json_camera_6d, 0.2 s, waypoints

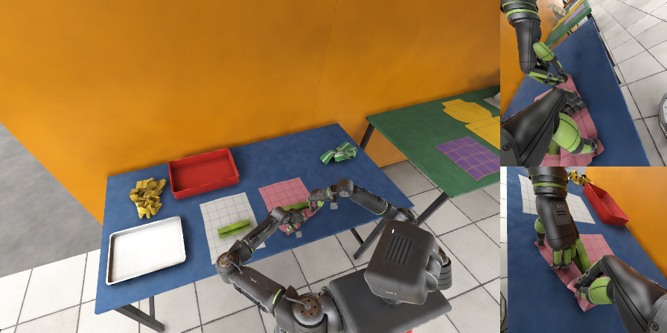R 321 215 1208, 2 74 67, -89 -30 35, 0, tips 14 41 125, 23 49 125, 6 51 127, -10 43 56, -22 42 51. L 225 302 1195, 2 66 75, -81 45 -37, 65, tips 15 -7 124, 21 -87 125, 4 -86 125, -13 -87 122, -27 -86 110. Base. Camera 1909, -2 -67 -74
{"right": {"position": [0.321, 0.215, 1.208], "rotation": [-0.463, 0.602, -0.651, -0.886, -0.300, 0.353], "gripper": 0.000, "thumb": [0.014, 0.041, 0.125], "index": [0.023, 0.049, 0.125], "middle": [0.006, 0.051, 0.127], "ring": [-0.010, 0.043, 0.056], "little": [-0.022, 0.042, 0.051]}, "left": {"position": [0.225, 0.302, 1.195], "rotation": [0.587, 0.601, -0.543, -0.809, 0.452, -0.375], "gripper": 0.065, "thumb": [0.015, -0.007, 0.124], "index": [0.021, -0.087, 0.125], "middle": [0.004, -0.086, 0.125], "ring": [-0.013, -0.087, 0.122], "little": [-0.027, -0.086, 0.110]}, "base": [0.000, 0.000, 0.000]}

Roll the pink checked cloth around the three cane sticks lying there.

{"right": {"position": [0.321, 0.215, 1.208], "rotation": [-0.463, 0.601, -0.651, -0.886, -0.300, 0.353], "gripper": 0.000, "thumb": [0.019, 0.072, 0.110], "index": [0.019, 0.034, 0.118], "middle": [0.005, 0.035, 0.117], "ring": [-0.010, 0.043, 0.056], "little": [-0.021, 0.041, 0.051]}, "left": {"position": [0.225, 0.304, 1.197], "rotation": [0.587, 0.599, -0.545, -0.809, 0.450, -0.377], "gripper": 0.063, "thumb": [0.015, -0.010, 0.124], "index": [0.021, -0.084, 0.125], "middle": [0.004, -0.084, 0.125], "ring": [-0.013, -0.085, 0.122], "little": [-0.028, -0.088, 0.109]}, "base": [0.000, 0.000, 0.000]}
